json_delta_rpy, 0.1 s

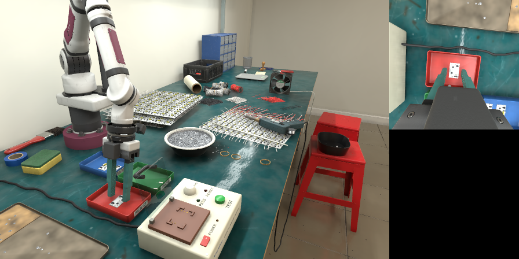R 223 346 25, 25 2 -97, 1 -100 -2, 36. Camera 591 738 417, -82 -41 -40, -45 89 0

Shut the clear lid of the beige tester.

{"arm": {"position": {"x": 0.5, "y": 1.6, "z": 13.3}, "rotation": {"roll": 2.7, "pitch": 1.0, "yaw": 0.8}, "grip": 0.22}}
